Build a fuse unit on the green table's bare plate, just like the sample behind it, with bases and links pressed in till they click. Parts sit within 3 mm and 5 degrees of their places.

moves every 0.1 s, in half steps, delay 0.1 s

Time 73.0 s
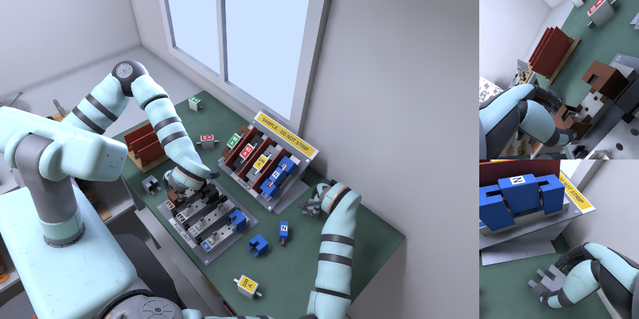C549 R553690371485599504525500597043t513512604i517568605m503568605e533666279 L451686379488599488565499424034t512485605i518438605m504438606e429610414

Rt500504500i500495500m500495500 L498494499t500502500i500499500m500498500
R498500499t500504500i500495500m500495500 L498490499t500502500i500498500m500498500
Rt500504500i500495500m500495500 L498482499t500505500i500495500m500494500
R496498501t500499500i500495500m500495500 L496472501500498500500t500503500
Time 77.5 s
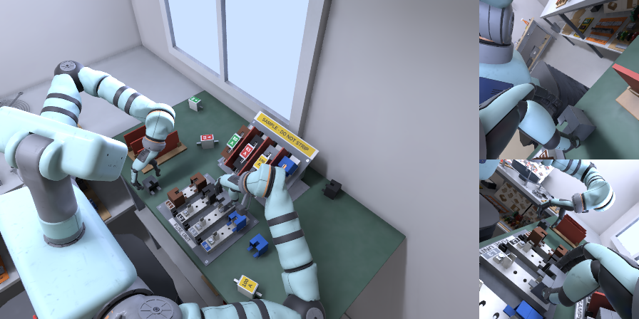C549 R488680370479598499432486572032t513517604i518562605m503562605e530671291 L428689393510599489570501572051t512493605i518429605m504429605e377626438

R496502501492500493500 L499500497
R493504502489500490500
R492508499488500487500
R492508497491500490500
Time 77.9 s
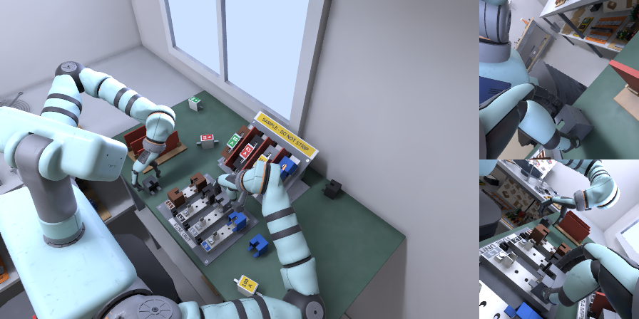C549 R487681371485599492432495573032t513517604i518562605m503562605e531667295 L428690393510599489570500572052t512493605i518429605m504429605e377626438

R495510496
R499510497
R501510498
R501512498
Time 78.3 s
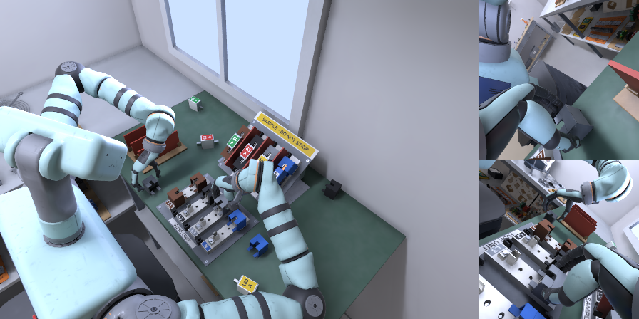C549 R486684370488599489432499573032t513517604i518562605m503562605e531667295 L428689393511599489570500572052t512493605i518429605m504429605e377626438

R498510499
R498506499
hold
hold
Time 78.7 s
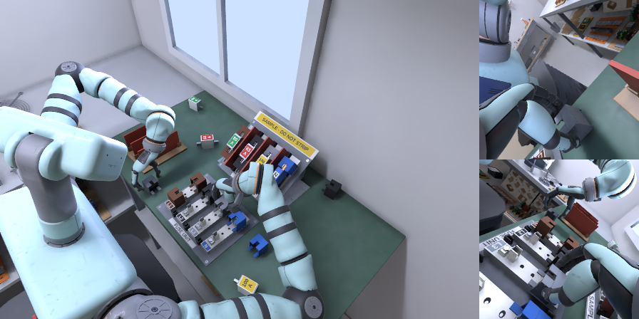C549 R486687371488599490432499573032t513517604i518562605m503562605e530669295 L428689393511599489570500572052t512493605i518429605m504429605e377626438

Rt500510498i500493498m501496499 L499498497t500497500i500502500m500503500
R501496498t500503500i500498500m500499500 L499500497t500495500i500505500m500505500
Rt500499500i500501500m500501500
R499494497t500499500i500502500 L499500497t500495500i500505500m500505500
R499492497t500499500i500502500m500502500 L499500497t500496500i500505500m500505500
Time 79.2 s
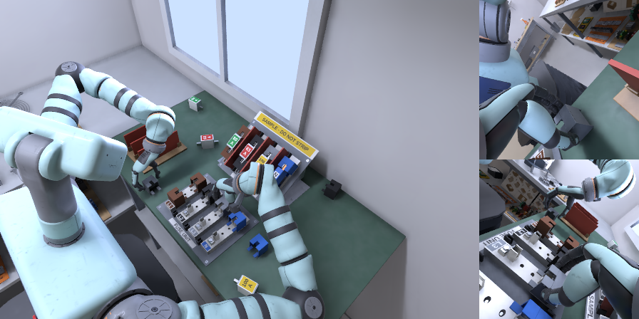C549 R487687371488599489432499573035t513515604i518563605m503563605e530668295 L428690393511599489570500572043t512489605i518433605m504433605e378626438

R499490497t500498500i500502500m500503500 L499500497t500496500i500505500m500505500
R499482497t500496500i500504500m500504500 L498500499t500496500i500505500m500505500
R500472494 L498500499t500496500i500505500m500505500
R511464481501500496500m500502500 Lt501500500i500501500m499500500
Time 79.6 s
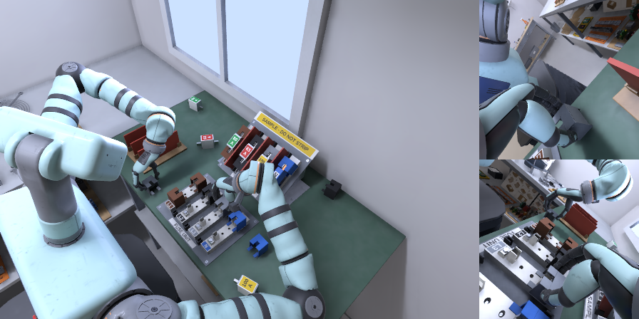C549 R487684370488599490432499573041t513512604i518566605m503566605e531666295 L428690393511599489570500572035t512486605i518438606m504438605e378627438

R524460462505502491500m500501500 L501496498t501494499i500503499m500501499
R540468442508502490500 L501494498t501489498i500506499m500502499
R553480428507504487500 L499490496t501485497i500509498m500504499
R560492421507504487500 L499482496
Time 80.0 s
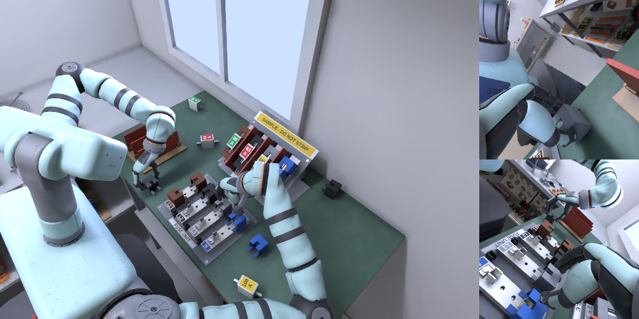C549 R494677361494600494433500574044t513511604i518568605m503568605e534661282 L428690393511599489570500572033t513485604i518439605m504438605e377626438

R561500424508502490500 L499474497500504500500i500510498m500506499
R556508433505502493500e491500412 L504466499500518500500
R548516443501502496500 L512462502501536498500
R537522460501502498500 L525458502499552496500
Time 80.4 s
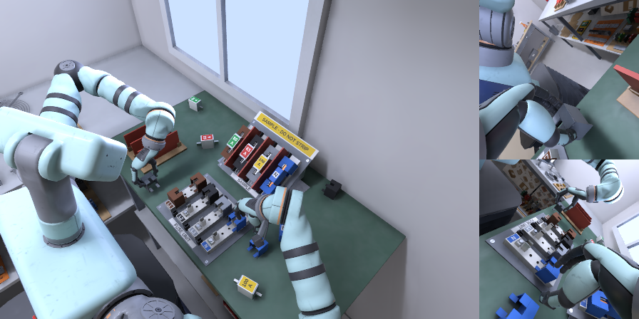C549 R507678346500600499435501576044t513511604i518568605m503568605e533660262 L429684393510599488576500565032t513484604i518439605m504439605e381623437

R523522476502502501500 L535458502499560496500
R510512489 L540464501499564496500
R502502494 L542468502500566494500
L542472500503564492500
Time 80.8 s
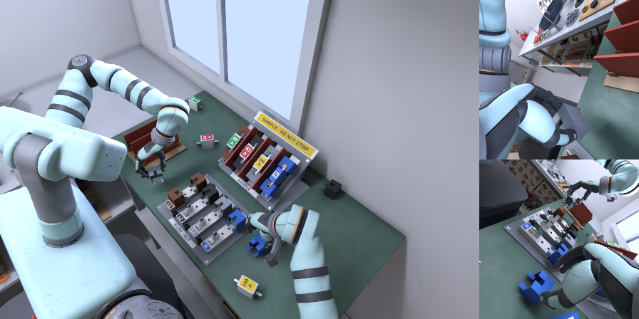C549 R512682342500600500435500576044t513511604i518568605m503568605e531661257 L437676393507598483597497524032t513484604i518439605m504439605e396617434

L543474498505564493500
L544476496504566495500
L542480496506566496500
L541482493508566496500
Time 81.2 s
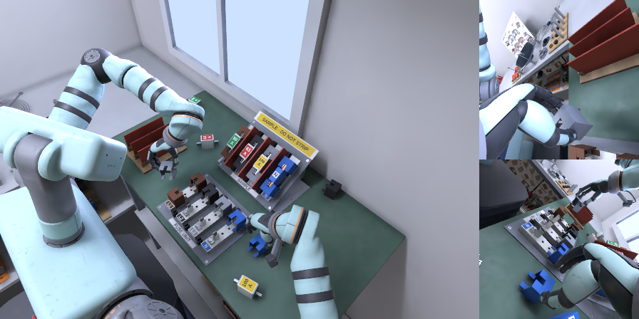C549 R511682341500600500435500576044t513511604i518568605m503568605e531661257 L447671393502599484596494474032t513485604i518440605m504439605e409608426

L541482493508568496500
L539484491507568498500
L538484488509568499500
L536486487511568500500
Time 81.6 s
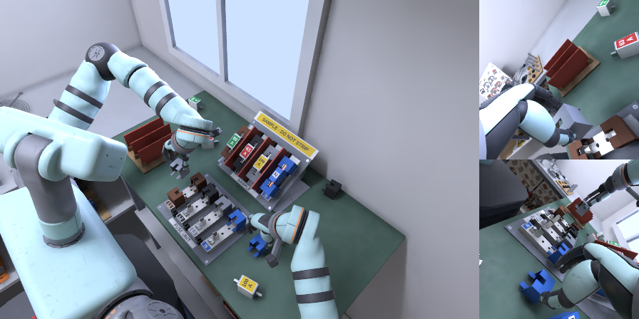C549 R511682341500600500435500576044t513511604i518568605m503568605e531661257 L456668392496599490571496430032t513484604i518440605m504439605e417599415

L533488486510568501500
L531490485509568503500
L529490485509566503500
L526490482507566505500
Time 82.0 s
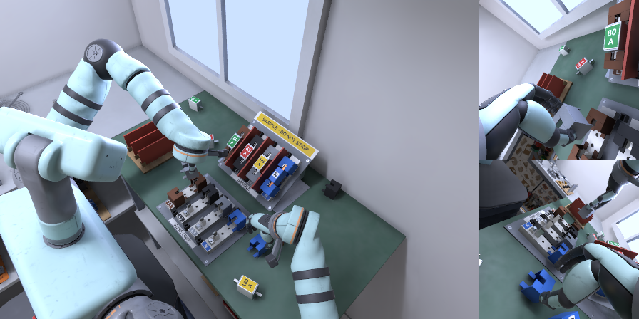C549 R512682341500600500435500576044t513511604i518568605m503568605e531661257 L464666389491600501526503403032t513484604i518440605m504439605e421593406

L522492480506568506500
L520494480507568505500
L518494479506568506500
L516496478504568506500
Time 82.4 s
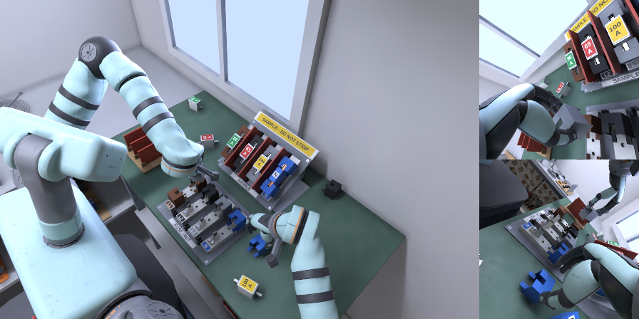C549 R511682341500600500435500576044t513511604i518568605m503568605e531661257 L470665385489599512474509404032t513485604i518440605m504439605e420589403

L515496476502568505500
L511498474502568507500
L507498473502568507500
L504500472499568504500
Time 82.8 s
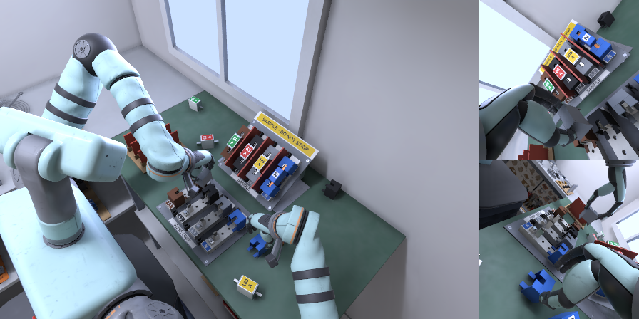C549 R511682341500600500435500576044t513511604i518568605m503568605e531661257 L473665380492598520429508430032t513485604i518440605m504439605e416589406

L502502471497568503500
L499504472497566503500
L498504470495566502500
L494506468493568502500
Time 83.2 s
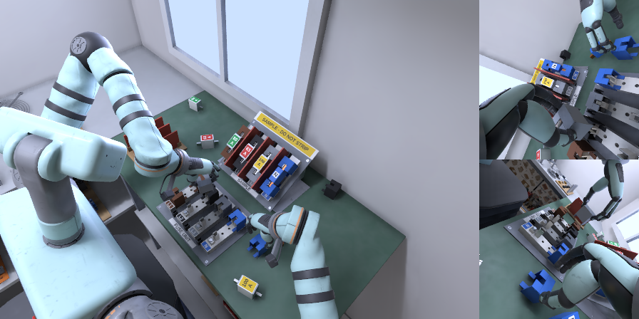C549 R511682341500600500435500576044t513511604i518568605m503568605e531661257 L475666373500598521403505475032t513485604i518440605m504439605e411594414

L492506468494568500500
L488510468492566497500
L486512467492566497500t500486497i499509498
L482516466491568495500
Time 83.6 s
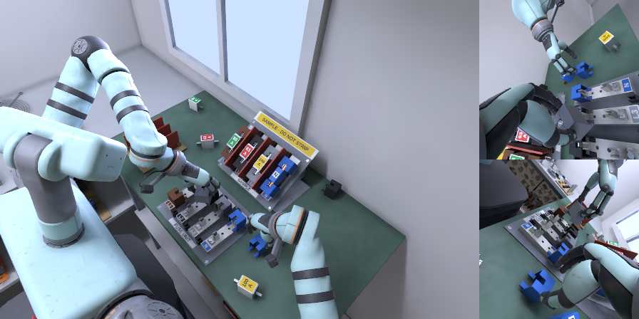C549 R511682341500600500435500576044t513511604i518568605m503568605e531661257 L474668366510598515404505526032t513485604i518440605m504439605e405601423

L480520465492566493500
L482524472494558494500
L485526478493546495500
L487526483494528498500
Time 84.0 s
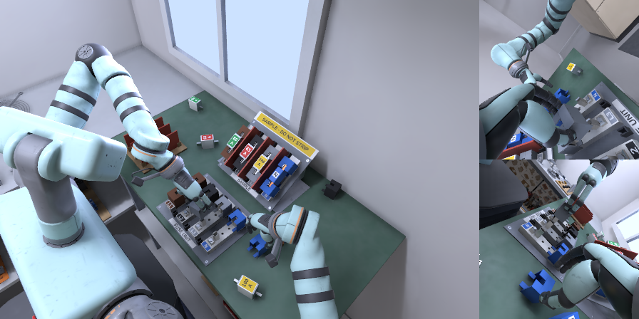C549 R511682341500600500435500576044t513511604i518568605m503568605e531661257 L470673359519598504427511567032t512484604i517439605m504439605e403609428

L491524488498510499500
L494516494500502500500
hold
hold
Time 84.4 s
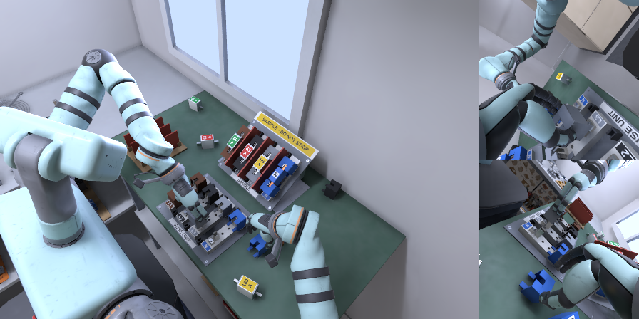C549 R511682341500600500435500576044t513511604i518568605m503568605e531661257 L469678356520598501433513573032t512484604i517439605m504439605e405612429

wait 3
L497498501
hold
L496498501
hold
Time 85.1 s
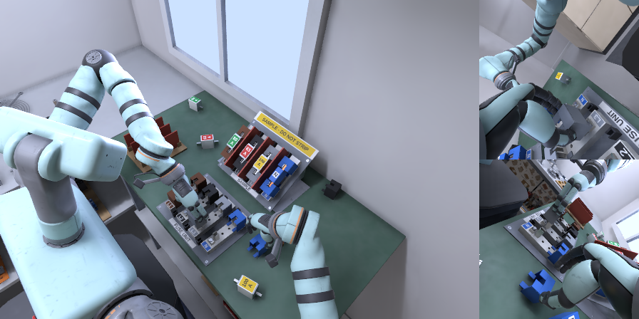C549 R511682341500600500435500576044t513511604i518568605m503568605e531661257 L469678357520598501433513573032t512484604i517439605m504439605e405612429

hold
R497510501t500498500i500503500m500503500 L498498499499502497500
R496520501498502499500t500496500i500504500m500504500 L501500498499504496500
R496524501 L499504497499502496500
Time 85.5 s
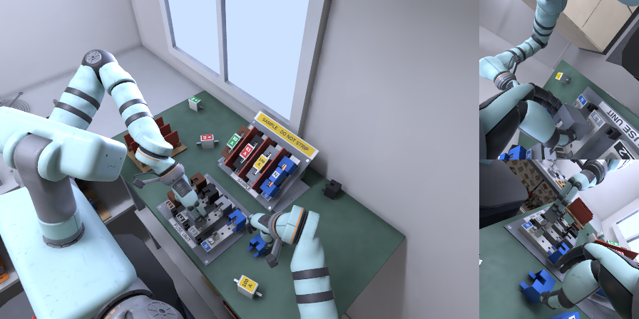C549 R511684342500600500435500576046t513510604i518569605m503569605e531662257 L469678357521598500434514573032t512484604i517439605m504439605e405613430

R496524501 L498506499
R497518501 L498508499
R498510499 L496506499
L499504497
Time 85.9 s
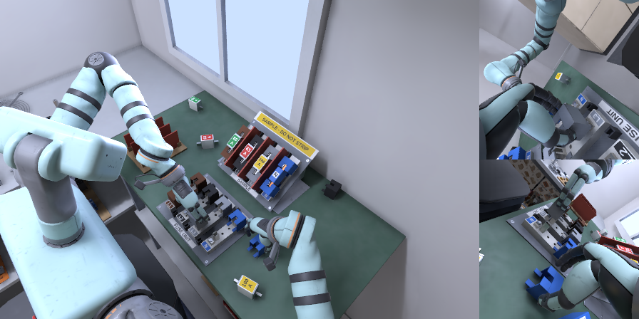C549 R511689342500600499436501577051t513507604i518571605m503571605e530665256 L469680357522598500434515574032t512484604i517439605m504439605e405615431

L501502496502500501500
L502502494505500504500
L501502496510500508500
L503506497513500511500
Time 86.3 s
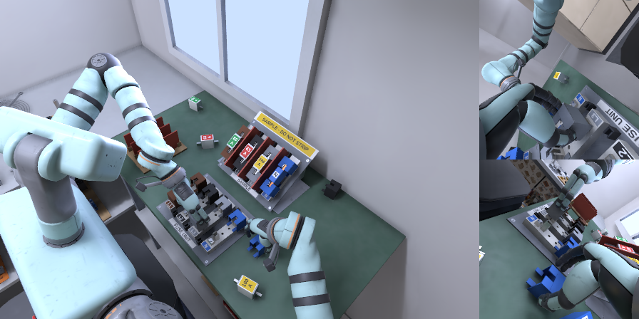C549 R511689342500600499436501577051t513507604i518571605m503571605e530665256 L470681356520598502434512574032t512484604i517439605m504439605e408613429

L505510498513500511500
L503510499508500507500
L500510500
L497510501
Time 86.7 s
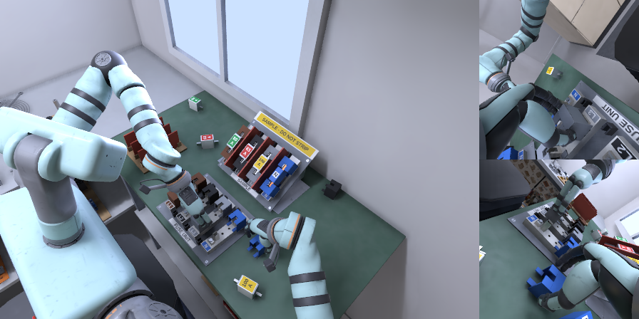C549 R511689342500600499436501577051t513507604i518571605m503571605e530665256 L471684356513599510433502575032t512484604i517439605m504439605e413611426

L496512501
L496512499
L496510499m501506498
L496504499
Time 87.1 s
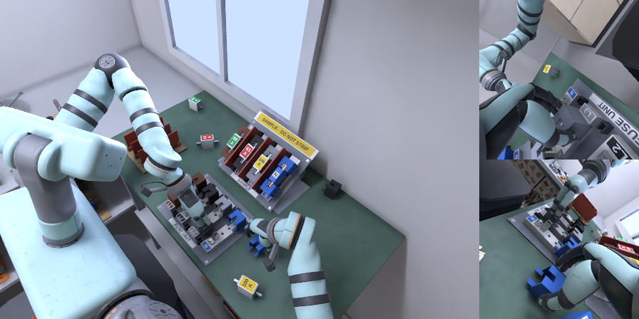C549 R511689342500600499436501577051t513507604i518571605m503571605e530665256 L471687356513599510433502575032t512484604i517439605m504439605e414614426

hold
hold
R497498501t500506500i500495500m500495500 L496496501t500493499i500505499m500503499
R497500501 L495496502t501500500i500499500m499500500
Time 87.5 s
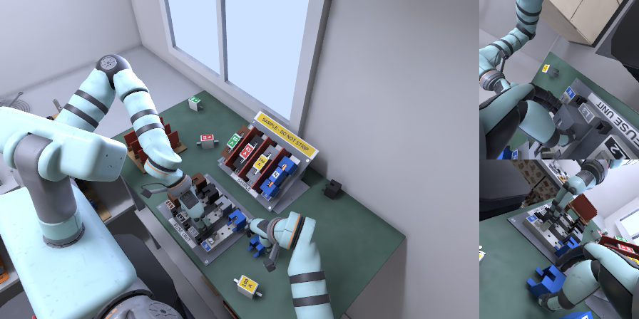C549 R511689342500600499436501577051t513507604i518571605m503571605e530665256 L471687356513599510433502575032t512485604i518440605m504439605e414614426

Rt500506500i500495500m500495500 L495496502t500501500m500499500
R496500499t500505500i500495500m500495500 L496494501t500502500i500498500m500498500
Ri500495500m500495500 L496492499t500502500i500498500m500498500e499492496
R498500499t500504500i500495500m500495500 L498490499t500503500i500497500m500497500e497486497
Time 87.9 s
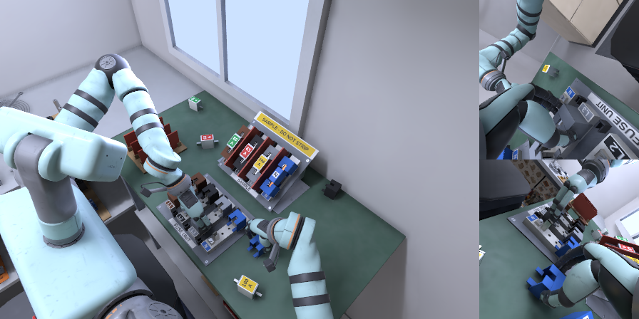C549 R511690342500600499436501577038t513514604i518565605m503565605e530665256 L471686356513599510433502575037t512487604i518437605m504437605e413613426

Rt500504500i500495500m500495500 L497482501t500504500i500495500m500495500
Rt500501500i500499500m500499500 L497472501500496500500t500502500
Rt500507499i500497499m500499499 L496460511501482504500
Rt501512498i500494499m500498499 L495448526502466507500
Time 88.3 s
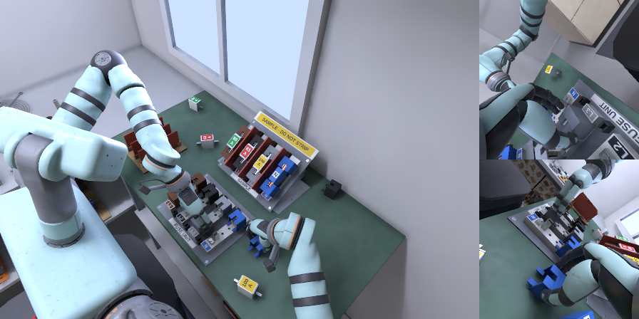C549 R511690342500600499436501577035t513514605i518562605m503562605e530665256 L470682357512599510431501572044t512490604i518433605m504432605e411608425

R498492499t501514498i500492499m500496499 L490446547502454511500m499500500
R497488501t501514497i500491498m500495499 L485452567504446514500
R496482501i499490498m500494499 L478460579504442514500
R496476499501498498500 L474468586504442512500
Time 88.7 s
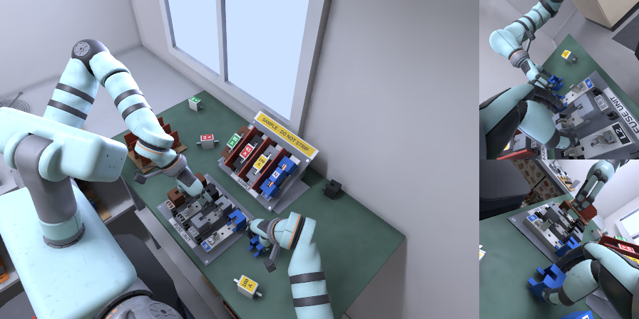C549 R511689342500600499436500577032t513516604i518562605m503562605e531664256 L468672369499599514410493543045t512490604i518432605m503432605e399600425

R497472497505486498500 L470474591505442510500
R494468494512470496500 L467478594503442510500
R489468490522458493500 L464480595501442504500e432498506
R486470485529452489500 L460482594499444502500e430504505
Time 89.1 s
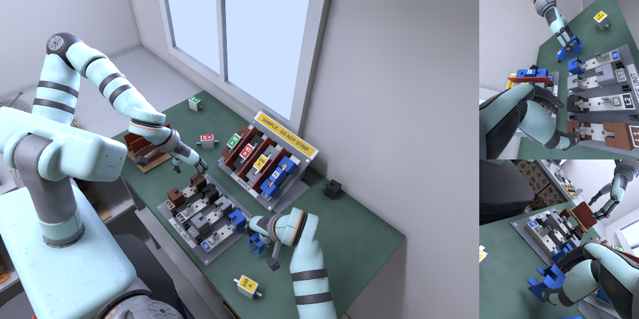C549 R511683341502600506425497566032t513516604i517561605m503561605e531662256 L461667389486598511401486501045t512490604i518432605m503432605e383599426

R485472482531450485500 L456486595500446500500e430512505
R483476483531448484500 L451488595498446499500
R482480485528446482500 L449490596499446497500
R481480487524446481500 L447492596499446496500
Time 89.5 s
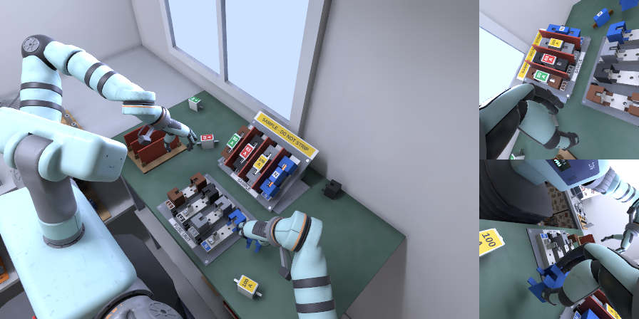C549 R508678338506595532405495531032t513516604i517561605m503561605e530661252 L451664409484599502409486461045t512490604i518432605m503432605e367603427

R479482488519444481500 L445492595500446494500
R478482490515442482500 L441494594498448493500
R477484492506440483500 L437496592500450494500
R477486494499438485500 L434496591502450494500
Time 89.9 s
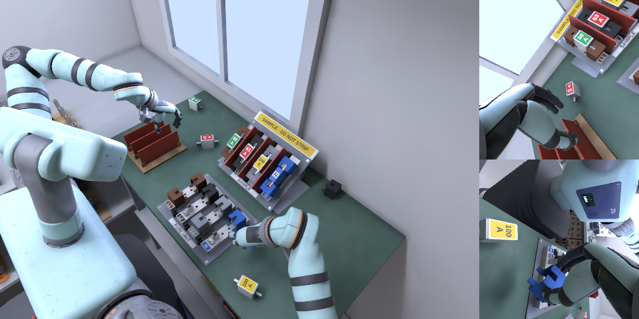C549 R503674336501589546401508488032t513516604i517561605m503561605e532656256 L439663429490599495430489429045t512490604i518432605m503432605e351612426

R477486498494438487500 L432496588505450493500
R477486500489438490500 L431498586506454494500
R476488502486440491500 L435500577508460494500
R475490506484440492500 L442498567510468495500
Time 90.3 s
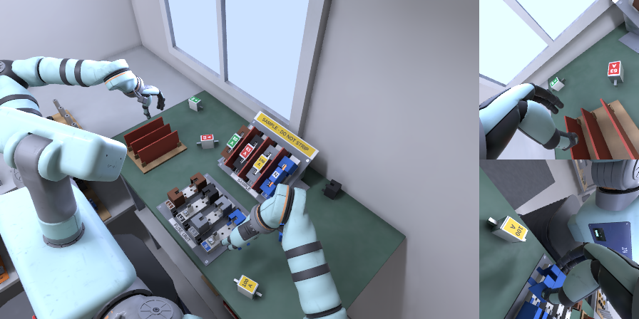C549 R498672336489592538419514444032t513516604i517561605m503561605e535649271 L425663448497600495459494409045t512490604i518432605m503432605e340619423

R474492508483440494500t499514497i500491498 L453498549510482497500
R476494508482440496500 L465500534507494498500
R475496510482440496500 L479498518
R474498512483440494500
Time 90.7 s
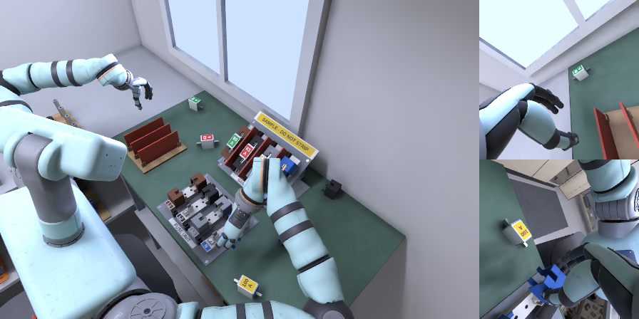C549 R492671338480596518453507412032t512516604i517561605m503562605e535640289 L416663458501600499470500405045t512490604i518432605m503432605e335623420

R474498514486440493500 L499496497502500501500
R474500514488440492500e469430576
R471502515491438488500e456416576
R471504517494438487500e445420576
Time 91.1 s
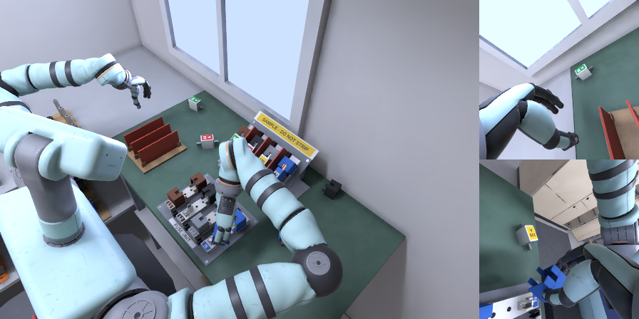C549 R487672341482598498498497400032t512516604i517561605m503562605e528625306 L416663459500600500470500405045t512490604i518432605m503432605e335623420

R472506518495438483500t502514497 Le505500504
R475510517498440482500
R478514513500446483500
R481514510501452485500
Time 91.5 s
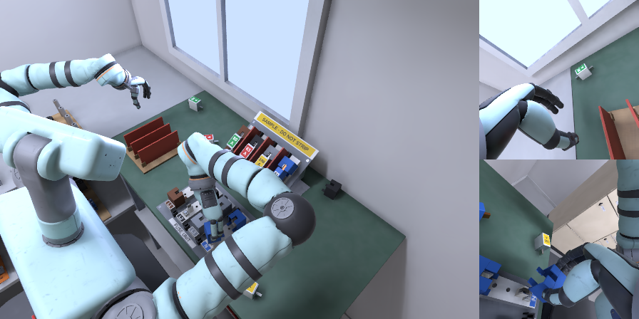C549 R481674345498599489543491410032t513516604i517561605m503562605e516613321 L416663459500600500470500405045t512490604i518432605m503432605e335624420

R487514506501462490500
R493512502502472494500
R498506499501484498500
hold
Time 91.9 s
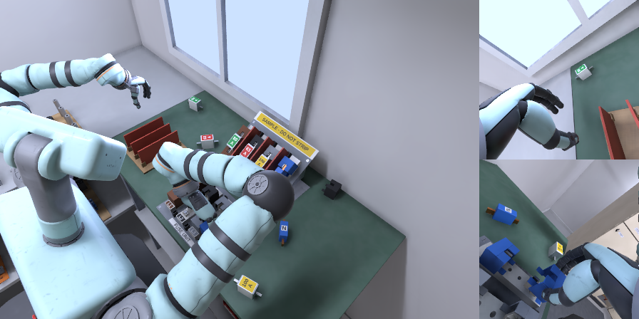C549 R479678347508599490564487424032t513516604i517561605m503562605e510611325 L416663459500600500470500405045t512490604i518432605m503432605e335624420

hold
hold
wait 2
R500498494 L501496496
L502494494
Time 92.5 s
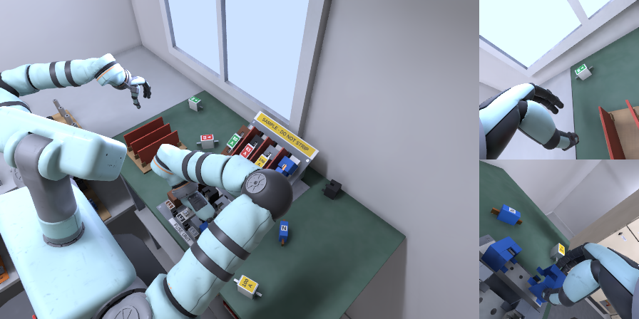C549 R479678347508599490565487425032t513516604i517561605m503562605e511611325 L416663459500600500470500405045t512490604i518432605m503432605e335624420

R502498494
hold
hold
hold
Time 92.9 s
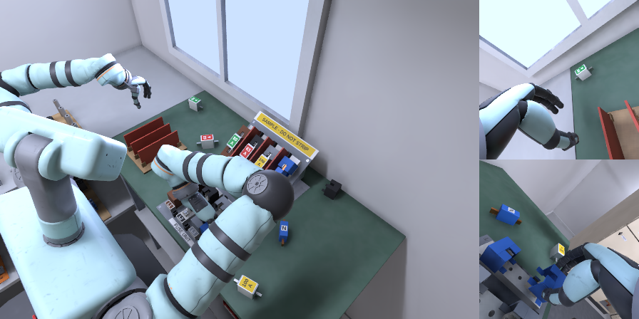C549 R480678346508599490564487425032t513516604i517561605m503562605e511611325 L416663458500600500470500405045t512490604i518432605m503432605e335623421

R501502498500498500500
R503508499500496500500
R501510498
R501506498
R501502496
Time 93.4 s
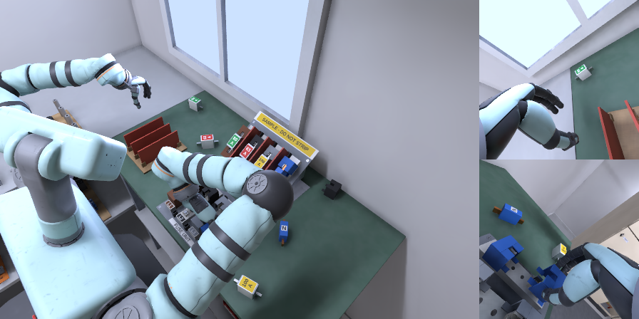C549 R480680346508599490566487426032t513516604i517561605m503562605e511612326 L416663458500600500470500405045t512490604i518432605m503432605e335623421

R503500492
R503502491505500504500
R505504493512500508500
R508506496513500511500
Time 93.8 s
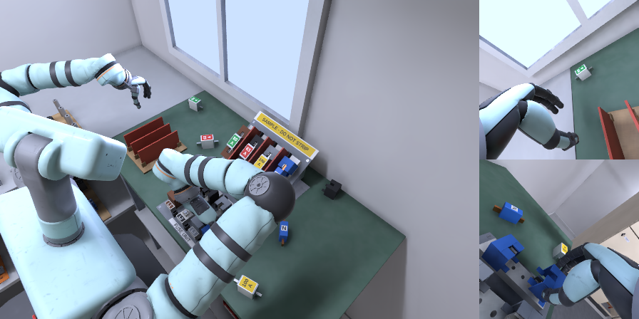C549 R481681346505600494566492425032t513516604i517561605m503562605e514614323 L416663458500600500470500405045t512490604i518432605m503432605e335623421

R507510498513502511500
R504512499508500507500
R501510498
R499510497
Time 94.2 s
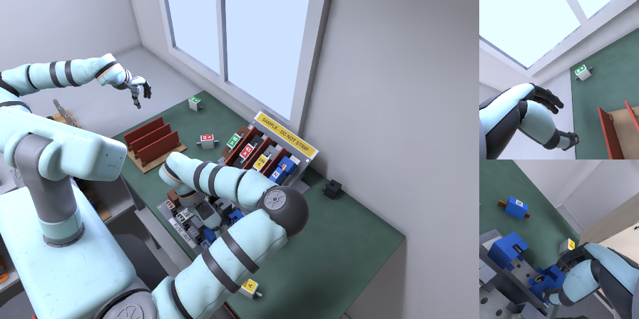C549 R482683346500600500566500425032t513516604i517561605m503562605e518617320 L416663458500600500470500405045t512490604i518432605m503432605e335623420

R499512497
R499512496
R499510496
hold
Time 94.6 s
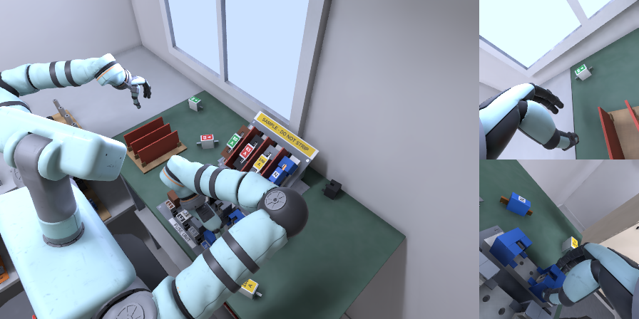C549 R481686346500600500566500425032t513516604i517561605m503562605e518619321 L416663458500600500470500405045t512490604i518432605m503432605e335623421

R499500497
hold
hold
R499496497t501510499i500493499m500496499
R498496499t500504500i500498500m500498500
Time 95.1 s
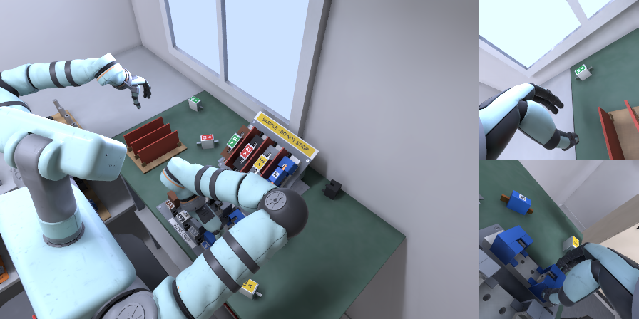C549 R481687346500600500566500425032t513516604i517561605m503562605e518620321 L416663458500600500470500405045t512490604i518432605m503432605e335623420

R498496499t500499500i500501500m500501500
R499494497t500499500i500501500m500501500
R499492497t500498500i500502500m500502500
R501490498t500498500i500502500m500502500
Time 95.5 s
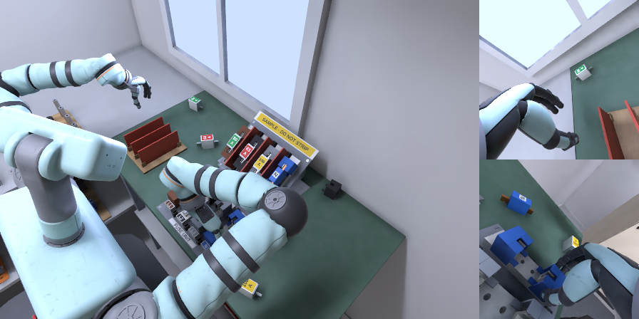C549 R481686346500600500566500425036t513514605i518563605m503563606e518619321 L416663458500600500470500405045t512490604i518432605m503432605e335623420

R501482498t500496500i500504500m500505500
R501472496i500504500
R516462497500492500500
R537456498499482497500
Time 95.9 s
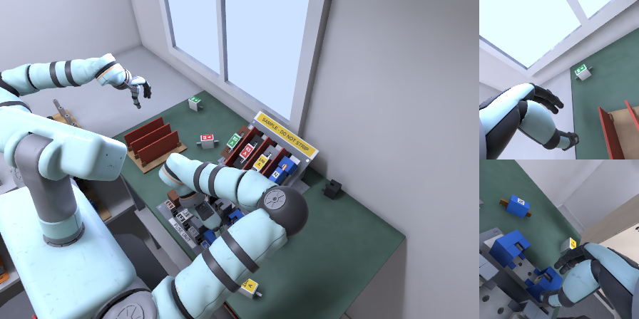C549 R482682346500600500567500426043t513511605i518567605m503568606e517614319 L416663458500600500470500405045t512490604i518432605m503432605e335623420

R564462499499472497500
R586474503501464498500m501500500
R598488505503460499500e523478430
R602496506504460499500
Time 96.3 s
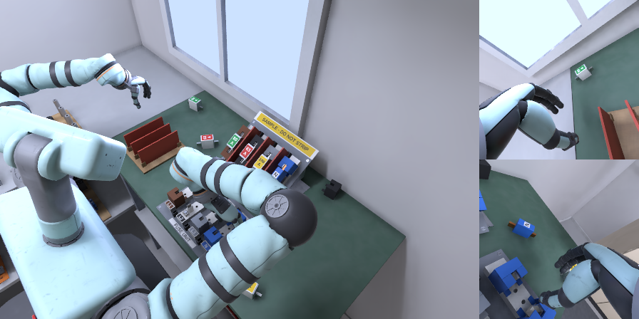C549 R497675347500600500582499443045t513510605i518568605m503568606e520605305 L416663458500600500469500405045t512490604i518432605m503432605e335623421

R603504509504460499500
R600508512504460499500
R588512514500462500500
R576518514498468499500
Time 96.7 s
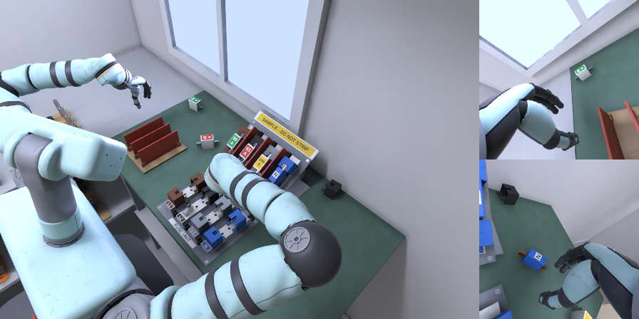C549 R519677350499600502595502470045t513510605i518568605m504568606e525606292 L416663458500600500470500405045t512490604i518432605m503432605e335623420

R554524509499476497500
R532524505499484497500
R514514503
R504504499
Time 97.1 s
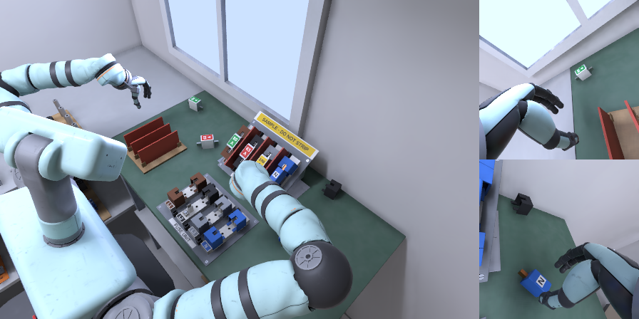C549 R529682352499600500599500485045t513510605i518568605m504568606e527609290 L416663458500600500470500405045t512490604i518432605m503432605e335623420

hold
hold
R499514497t500503500i500497500m500496500
R499528497i500498500m500498500
